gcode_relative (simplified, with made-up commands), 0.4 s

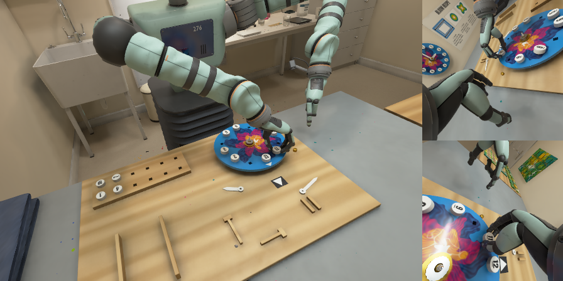R 532 82 53, 0 0 -100, 50 86 0, 17, tips 13 24 104, 18 53 105, 4 54 105. L 480 237 79, 0 0 -100, -77 64 0, 48, tips 13 2 103, 12 -80 105, 5 -37 62. Base. Camera 915 -239 480, -74 25 -62, 40 91 -10

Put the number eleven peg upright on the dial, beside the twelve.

T1 G91 G1 X0.5 Y-0.6 Z1.3 A0.0 B0.0 C0.0 S15.4
T1 M100 (thumb) -0.9 -13.7 4.1
T1 M100 (index) 0.8 7.6 2.2
T1 M100 (middle) -0.3 5.8 1.9
T2 G91 G1 X0.0 Y0.0 Z0.0 A0.0 B0.0 C0.0 S47.8
